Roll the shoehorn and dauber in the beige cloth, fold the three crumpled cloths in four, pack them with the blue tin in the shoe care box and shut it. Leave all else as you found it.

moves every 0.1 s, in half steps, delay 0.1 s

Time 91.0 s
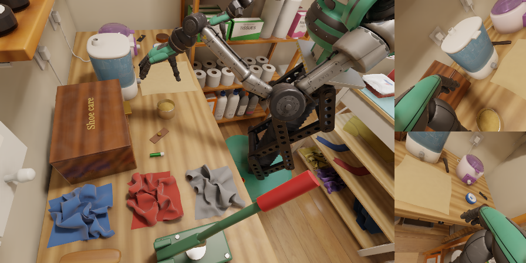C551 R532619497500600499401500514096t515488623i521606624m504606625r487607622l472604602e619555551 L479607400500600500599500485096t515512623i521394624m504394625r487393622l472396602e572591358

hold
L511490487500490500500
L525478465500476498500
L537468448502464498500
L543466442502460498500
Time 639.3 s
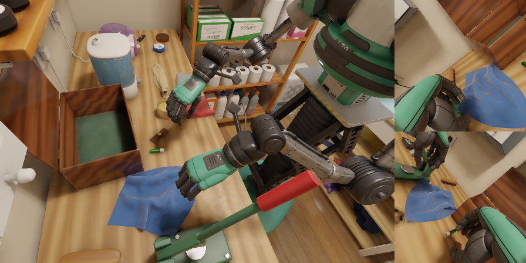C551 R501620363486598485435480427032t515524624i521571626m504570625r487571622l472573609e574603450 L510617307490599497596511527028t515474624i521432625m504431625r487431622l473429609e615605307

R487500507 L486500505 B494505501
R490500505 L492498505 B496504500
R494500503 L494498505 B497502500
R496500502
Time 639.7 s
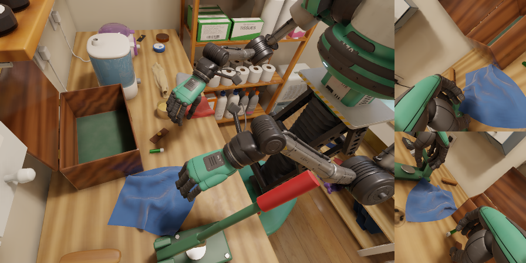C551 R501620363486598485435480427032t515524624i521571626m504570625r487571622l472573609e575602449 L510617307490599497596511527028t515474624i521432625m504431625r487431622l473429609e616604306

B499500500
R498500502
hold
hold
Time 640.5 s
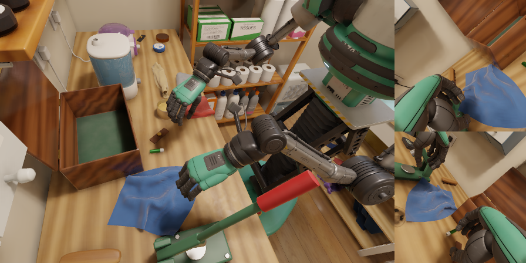C551 R501620363486598485435480427032t515524624i521571626m504570625r487571622l472573609e576602449 L510617307490599497596511527028t515474624i521432625m504431625r487431622l473429609e616604307

Re512466501 Le513466505
Re514466501 Le515466505
Re514464501 Le515464505
Re512464501 Le513464505
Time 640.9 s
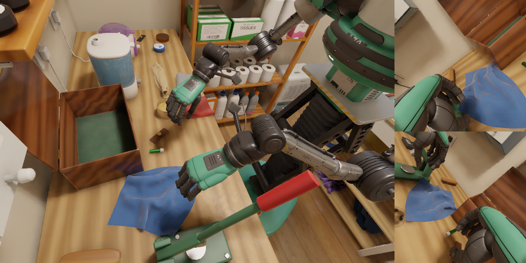C551 R501620363487598485435480427032t515524624i521571626m504570625r487571622l472573609e578595449 L510617307490599497596510527028t515474624i521432625m504431625r487431622l473429609e619597307

R500500500e510466499 L500500500e513466505
Re510470499 L500500500e509470505
Re508476499 Le506476503
R502500502 L500500500
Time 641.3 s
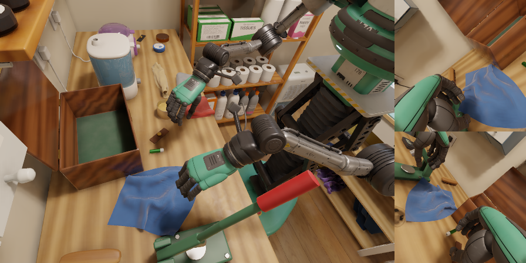C551 R501620363487598485435480427032t515524624i521571626m504570625r487571622l472573609e580589449 L510617307490599497596510527028t515474624i521432625m504431625r487431622l473429609e621591308

hold
R500500500
hold
hold
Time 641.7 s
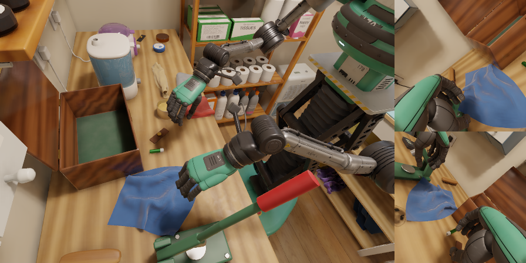C551 R501620363487598485435480427032t515524624i521571626m504570625r487571622l472573609e580588449 L510617307490599497596510527028t515474624i521432625m504431625r487431622l473429609e621591308

hold
R508500503502502500500 L491522491502502498500
R515502507502504498500 L480546482501504494500
R517504508502504498500 L473562474503506492500
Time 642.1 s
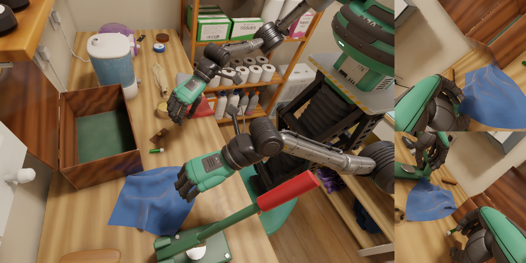C551 R502620363487598486434481428032t515524624i521571626m504570625r487571622l472573609e581589449 L508621305492600497596508526028t515474624i521432625m504431625r487431622l473429609e619590308

R517504508502504498500 L473560474503506492500
R517504508504504496500 L473560474503504492500
R519504508504504496500 L474560478501504494500
R517504508504504498500 L476564484501506492500e464476497
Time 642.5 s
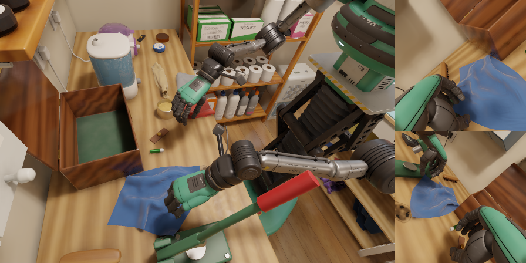C551 R506621365489599488431484429032t515524624i521571626m504570625r487571622l472573609e583590450 L503634300498600500597502523028t515474624i521432625m504431625r487431622l473429609e612587307

R519504508504506498500 L481568490501506492500e461470490
R517504508 L487558493501502494500e469476491
R519504508502504496500 L495548494
R519506510504504496500 L498534498
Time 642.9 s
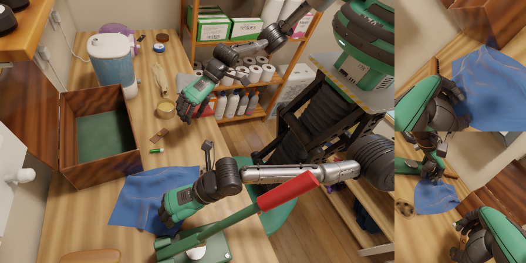C551 R509623367490599490429486431032t515523624i521571626m504570625r487571622l472573609e586590451 L500646299503600500598497520028t515474624i521431625m504431625r487431622l473429609e606582306

R517502510504506498500 L500526500
R517504508502506498500
R517504508502504498500 L502506502
R511502505502502498500
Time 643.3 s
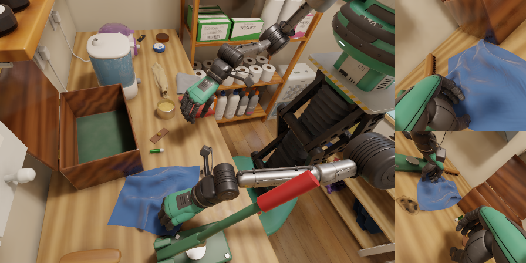C551 R513623369492599492426489434032t515524624i521571626m504570625r487571622l472573609e589591452 L500650299502600500598498520028t515474624i521431625m504431625r487431622l473429609e606582307

R504500502 L500500500
hold
hold
R504500500 L519500508500494500500
R508502499 L538500516500488500500
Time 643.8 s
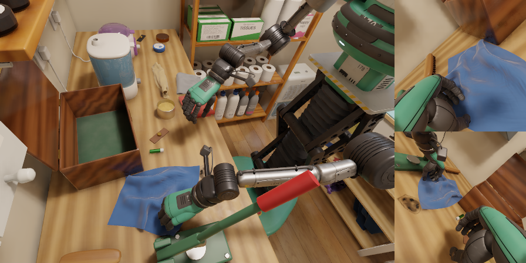C551 R513624369492599493426489434032t515524624i521571626m504570625r487571622l472573609e589591453 L500650299502600500598498521027t515474624i521432625m504432625r487431622l473429609e607583307

R510502499 L550500519500486500500
R510502499502500498500 L552500519500486500500
R508500499 L552500521500484498500
R508502499 L550500521500482498500
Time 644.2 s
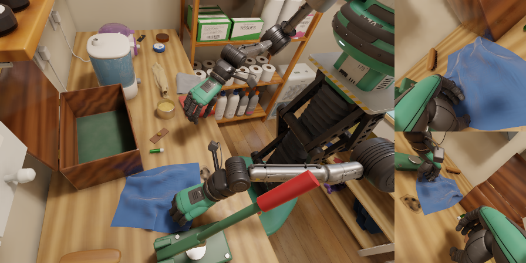C551 R515624369493600494426490434032t515523624i521571626m504570625r487571622l472573609e590591453 L510650303502600501595498530028t515474624i521431625m504432625r487431622l473429609e618589309

R508502499500502500500 L550500521500484500500
R508502499 L550500523500484500500
R510500499 L552500523500484498500
R510502499502500498500 L550500523500484498500i500501500
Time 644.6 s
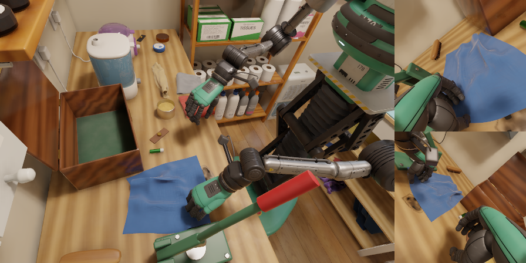C551 R517625369493600494425491434032t515524624i521571626m504570625r487571622l472573609e591592453 L520649307502600501591498541028t515474624i521431625m504432625r487431622l473429609e628593312

R508504501 L550500519500484500500
R506502499 L550502519500486500500
R508502499500502500500 L550502519500486500500
R510502499 L550500519500488498500
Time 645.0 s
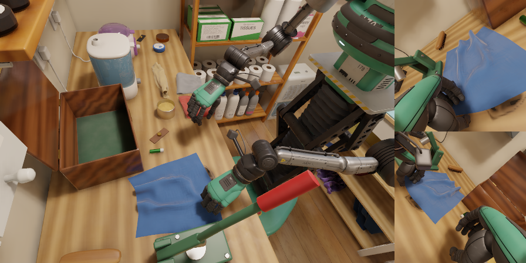C551 R518625369494600495425492434032t515524624i521571626m504570625r487571622l472573609e592592453 L530649311502600501586498551027t515474624i521432625m504431625r487431622l473429609e637596316

R510502499 L550500519500488498500e540502502
R508500499502500500500 L548502518500488500500e538500496
R508502499 L531502511500492500500
R508502499 L513498507t500502500i500499500m500499500r500499500l500499500
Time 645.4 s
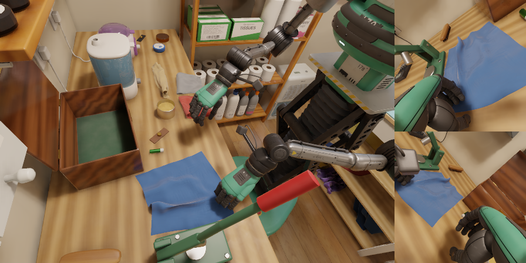C551 R520626369494600495424492435032t515524624i521571626m504570625r487571622l472573609e593592453 L540649315501600501581498558027t515474624i521432625m504431625r487431622l473429609e645596316

R508502499500502498500 L502478502500508500500
R508502499 L504458500498516504500t500504500i500496500m500497500r500497500l500497500
R508504499 L507452493496524504500m500497500r500497500l500497500
R510502499 L511462489498528502500l500497500
